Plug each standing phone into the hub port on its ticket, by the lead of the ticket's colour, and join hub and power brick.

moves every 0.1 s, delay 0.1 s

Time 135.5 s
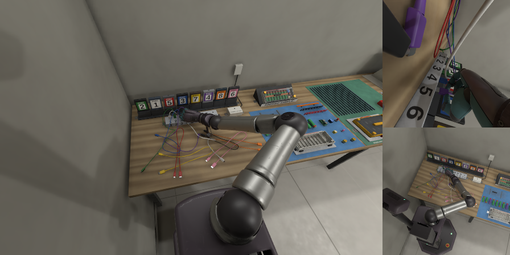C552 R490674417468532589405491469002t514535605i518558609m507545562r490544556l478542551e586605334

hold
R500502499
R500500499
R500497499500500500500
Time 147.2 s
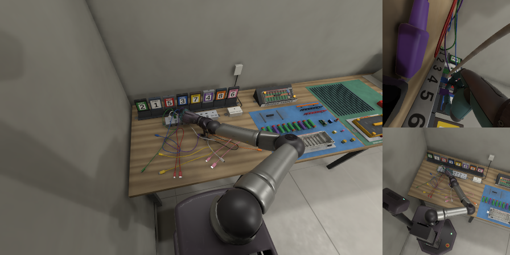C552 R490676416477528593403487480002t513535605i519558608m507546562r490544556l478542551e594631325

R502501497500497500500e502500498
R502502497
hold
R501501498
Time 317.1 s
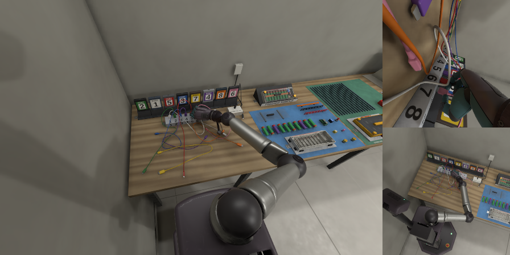C552 R506674420473538588404493474004t517533607i519559608m507545563r490543555l478542550e598644313

R499503499499503502500
R499503500499498502500
R499503499499495502500
R498503499500495502500
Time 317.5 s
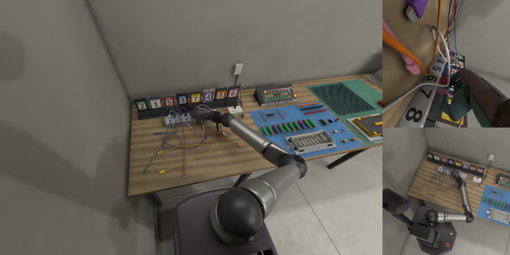C552 R507674421474538589403491476004t518533607i519559608m507545563r490543555l478542550e598644312

R498504499500498502500
R498504499500502501500
R498504499500504501500
R497505498500502500500
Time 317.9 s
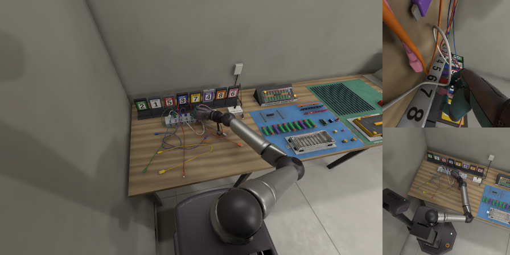C552 R507674421472538588404490474004t518533607i519559608m507545563r490543555l478542550e597647312

R497505498500500500500
Rt504522486
hold
hold
R497504499500499498500
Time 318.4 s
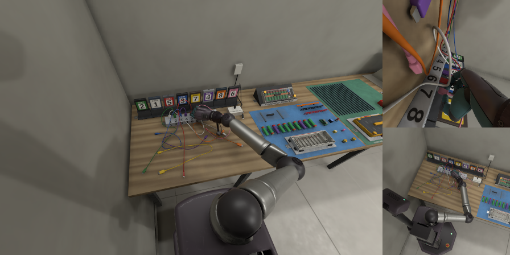C552 R507674421473538589404490475004t517533607i519559608m507545563r490543555l478542550e597647311

R496503499501499495500
R496502498501498492500
R495502498502498491500
R495502498502498491500
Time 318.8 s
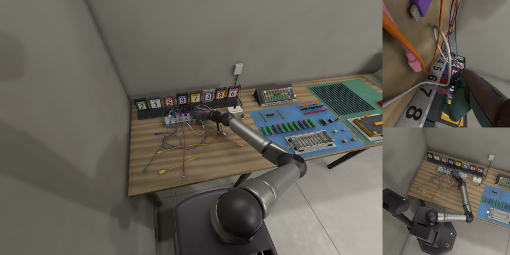C552 R507674421474538589404495474004t518533607i519559608m507545563r490543555l478542550e598644313

R495503498502500492500
R495503498501502494500
R496504499
R496504499500500498500
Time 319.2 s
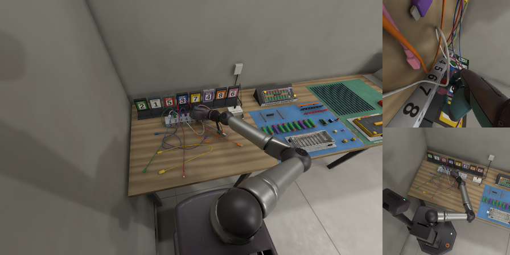C552 R506674420477539589403503474004t518533607i519559608m507545563r490543555l478542550e599636315

R497505499500498499500
hold
R497505500500498500500t505522485i504480486
hold
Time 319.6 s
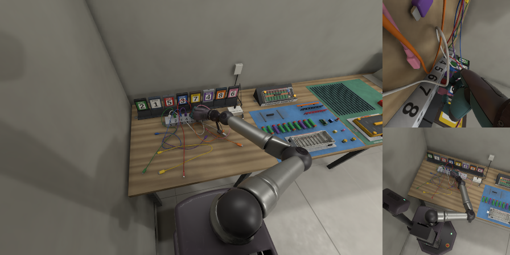C552 R506674420477539589404504473004t518533607i519559608m507545563r490543555l478542550e599635316

hold
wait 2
R497505499499501502500
R498506499499501503500
R498508499499502504500
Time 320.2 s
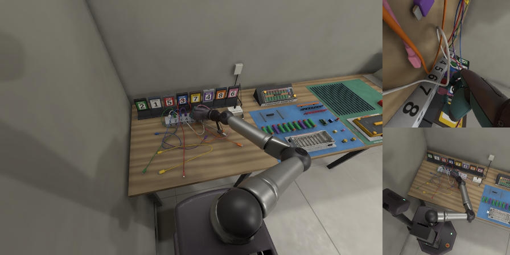C552 R506675420476539589404504473004t518533607i519559608m507545563r490543555l478542550e599637316

R498509500
R498509500499501502500
hold
R498508500499500501500t502522486
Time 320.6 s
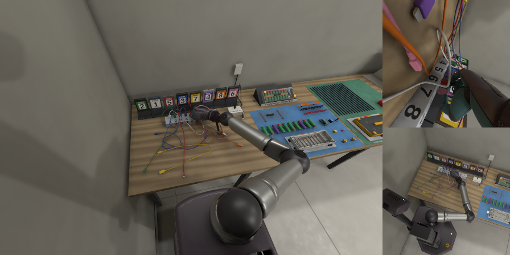C552 R506675420476538589403501474004t518533607i518559608m507545563r490543555l478542550e599639315

hold
hold
hold
R498507500
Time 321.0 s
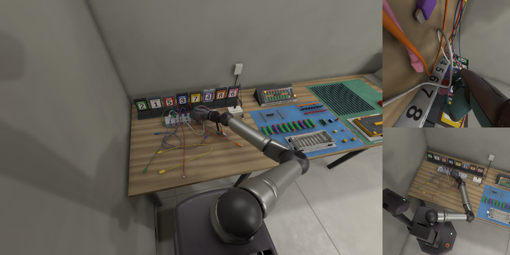C552 R506676420476539589403500474004t516533607i518559608m507545563r490543555l478542550e598640315

R498508500499500501500
R498510500
R498511500499500501500
hold
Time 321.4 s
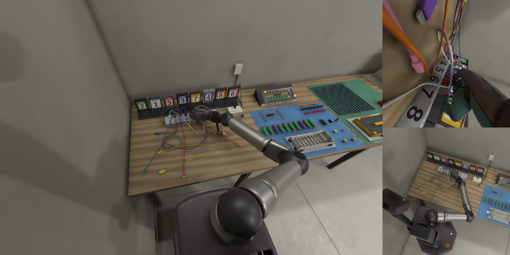C552 R506676420476539589403499474004t515534606i518559608m507545563r490543555l478542550e598641314

hold
R498508500500500500500
hold
hold
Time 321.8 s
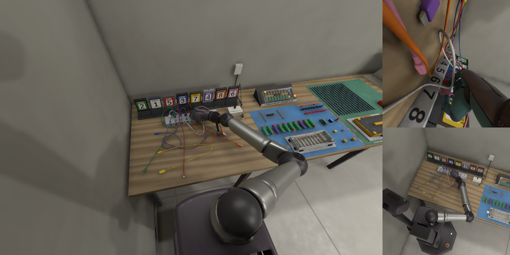C552 R506676420475539589403498474004t514534606i518559608m507545563r490543555l478542550e598642314

hold
R498506500t503511494i502488493
R498504500t500499500i500499500
R498501500t500498500i500502500
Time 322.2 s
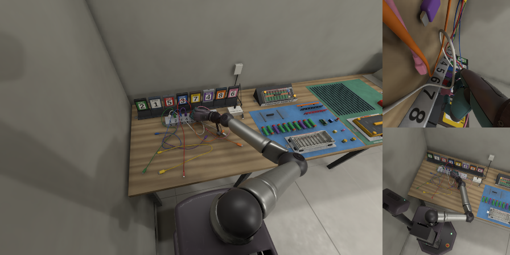C552 R506677420475538589403498474004t514534606i518559608m507545563r490543555l478542550e598642314

R498499500t501495500i500504500
Rt502494500i499507500m500499503r500499502l500499501
R499497500t503495500i499507500m500499506r500498506l501498505
R499495500t503499501i499507501m500500506r500499504l500498504
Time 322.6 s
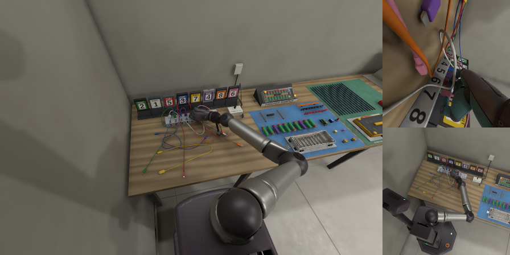C552 R506677420475539589404498474011t515528606i518563607m507545564r490542557l478541551e598642313

R499493501499501499500t502501500m500500506r500497504l501498506
R499490501i499504501m500499505r500498504
R499488501499501498500m500499504l501500504
R499488502498498498500i499503502l501500502
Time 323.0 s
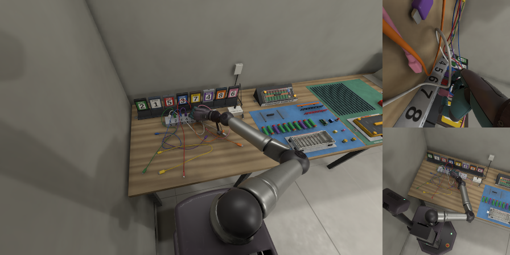C552 R506675420476540588403499474012t517528606i518566607m507544572r490539563l478539558e599639314

R499490502498495498500r500500502
R499493501498492499500i499500501m500500501l500500501
R500494501498490499500i500497499r500501501
R500496501498490499500r500501501
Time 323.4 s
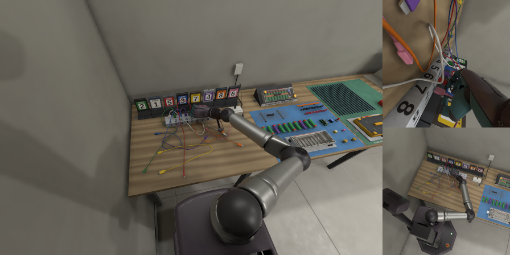C552 R506672420471542586405500468013t517528606i517568608m507544574r490540565l478539560e598636316

R500497501498491499500
R499498500i500499500
hold
hold
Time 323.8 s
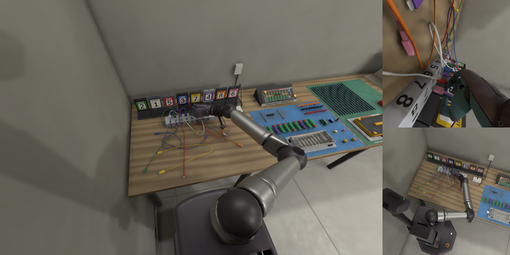C552 R505672421465544582408500460012t517528606i517566608m507544574r490540566l478539560e597637318

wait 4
R500500499
hold
hold
R500500499t501504500i501495500
R501501499
Rt500504500i500495500
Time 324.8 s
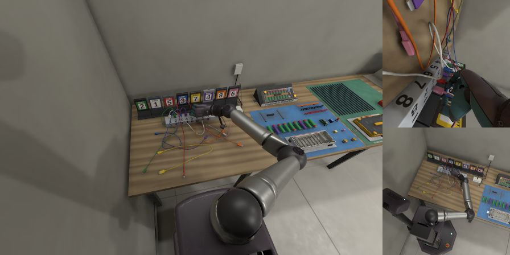C552 R505672421464544582408500460007t518531606i518562608m507544574r490540566l478539560e597638318

R502501499i500495500
R501500498t500502500i501495500
Rt500502500i501495500
Rt500503500i501495500
